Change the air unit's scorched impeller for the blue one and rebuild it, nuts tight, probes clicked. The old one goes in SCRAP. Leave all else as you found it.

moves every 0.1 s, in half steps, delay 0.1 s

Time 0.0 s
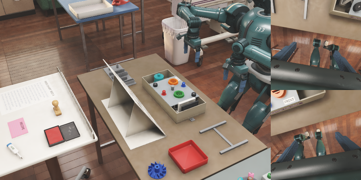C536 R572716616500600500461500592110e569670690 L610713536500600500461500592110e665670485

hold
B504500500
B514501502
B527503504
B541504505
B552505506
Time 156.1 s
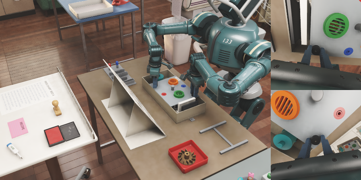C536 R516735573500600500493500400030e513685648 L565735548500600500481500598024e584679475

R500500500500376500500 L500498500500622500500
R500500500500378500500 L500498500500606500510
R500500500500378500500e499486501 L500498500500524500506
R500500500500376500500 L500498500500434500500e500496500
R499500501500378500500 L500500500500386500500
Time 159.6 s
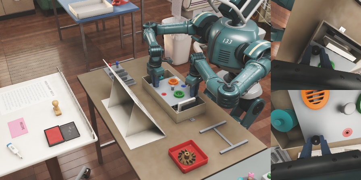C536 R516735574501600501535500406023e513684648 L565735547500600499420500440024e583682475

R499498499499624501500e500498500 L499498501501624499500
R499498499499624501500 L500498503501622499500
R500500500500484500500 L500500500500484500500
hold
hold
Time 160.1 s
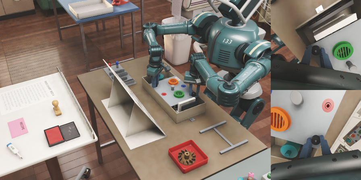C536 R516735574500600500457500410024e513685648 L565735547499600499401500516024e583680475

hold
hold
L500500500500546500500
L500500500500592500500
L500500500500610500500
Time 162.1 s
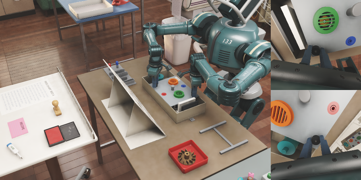C536 R516735574500600500456500410024e513685648 L565735548499600500511500599023e584678474

R500500500500540500500 L500500500500538500500
L501500499500516500500
L501500499500506500500
R500500500500502500500
R500500500500502500510 L501500499500504500510
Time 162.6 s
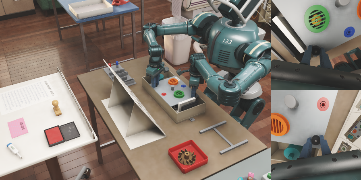C536 R516735573500600500437500423024e513686648 L565735548499600501532500595023e584678474

R500500500500502500507 L501500499500502500508
hold
hold
R499496501 L499496501
R499478501 L500476500
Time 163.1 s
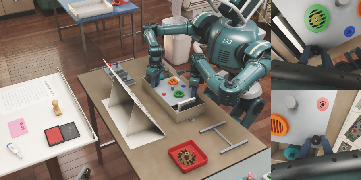C536 R516735573500600500436500423031e514686648 L565735548499600501532500595031e584678474

R497460503 L501454493
R486452522500498500500 L502440462
R468456544500496500500 L505440426499500499529
R450474570500492500500 L506454398499498499500
R436494588500490500500 L508470381
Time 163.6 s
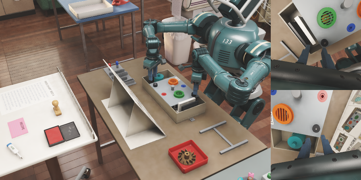C536 R512725580500600500437500422031e514682652 L565722537499600501532500595039e591672468

R430510596500490500500 L509480376500496497500
R428514597500490500500 L510484379
R430514596501488501500e533496568 L507488403499498499500
R430514596501488501500e533494559 L505492432
R430514596500490500500e529496548 L502496464
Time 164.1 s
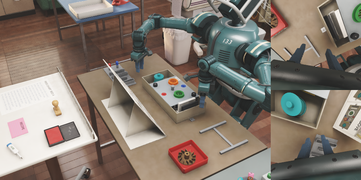C536 R494727605500600500446500416031e522681672 L567717508500600501530499595060e619672455

R430516598500490500500e526496540
R430514598501488501500 L499500499
R431512597501488501500 L499498501500498500500
R430514596500490500500 L500500500
R430516596500490500500
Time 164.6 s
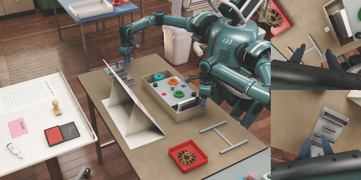C536 R475731632500600500454500411031e529680683 L568717505500600501529499596060e622672454

R431514594501488501500
R435512590501488501500
R448510569501490501500
R464508548
R481504524
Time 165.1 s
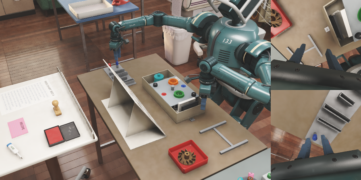C536 R459734654500600500462500407031e529681682 L568717505500600501529499596060e623672454

R493500507500498500500
hold
hold
R501522496
R503546497
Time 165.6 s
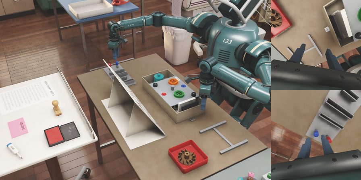C536 R458735656500600500463500407031e528681681 L568717505500600501529499596060e623672454

R503556497
R500548500
R500530500
hold
hold
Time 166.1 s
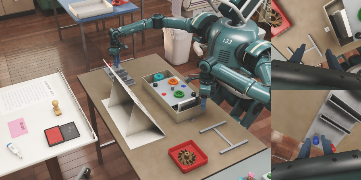C536 R458746656500600500463500407031e528685681 L568717505500600501529499596060e623672454

R500498500499500501469
hold
R500500500
hold
hold
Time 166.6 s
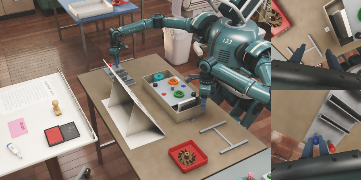C536 R458746656500600500463500407016e528685681 L568717505500600501529499596060e623672454

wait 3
R500478500
R503454497
R522436488
R545436474
R573450458
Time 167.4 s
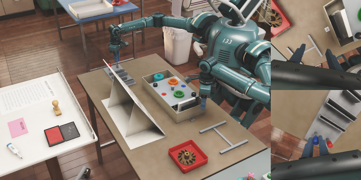C536 R460738654500600500463500407016e529682683 L568717505500600501529499596060e623672454

R594470444501500499500
R606484437
R610488435
R609490434
R607490432e509490511
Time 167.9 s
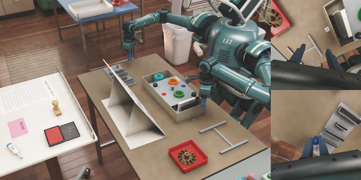C536 R484729640499600501463500407016e537679692 L568717505500600501529499596060e623672454

R604490430
R602488423
R598490419
R596490417
R592490413
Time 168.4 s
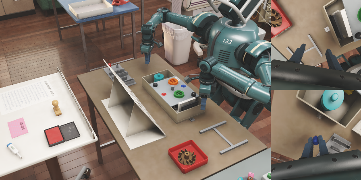C536 R511726621499600500463500407016e536679691 L568717505500600501529499596060e622672454

R589488411e440500424
R587488406 Le499496501
R583488405500500500500
R583490402
R580490403
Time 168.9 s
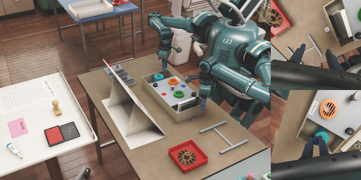C536 R534723597500600501463500407016e520678669 L567717505500600501529500596060e622672454

R579490404
R575494409
R557508431
R536518457
R517516481
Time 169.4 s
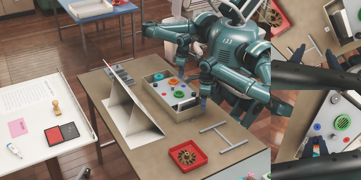C536 R553722573499600501463501407016e512678634 L568717505500600501529499596060e623672454

hold
hold
hold
R501518499
R503536497
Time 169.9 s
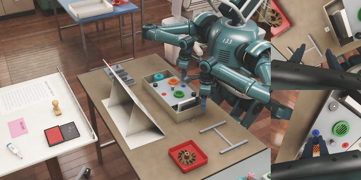C536 R555724571500600500463500407016e512679631 L568717505500600501529499596060e623672454

R503536500
R500526500
R500522500
R500520500
R500522500
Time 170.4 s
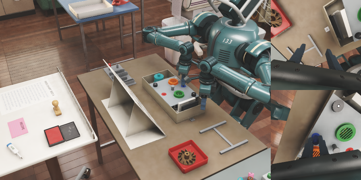C536 R555732571500600501463501407016e512683631 L568717505500600501529499596060e623672454

R500524500
R500526500
R499524499
R499522499
hold
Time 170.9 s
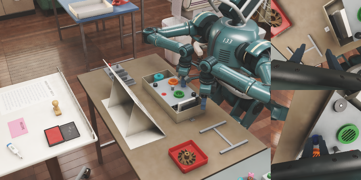C536 R555735571500600500463500407016e512685631 L568717505500600501529500596060e623672454

hold
R500510500
R500500500
R501496499
hold
hold
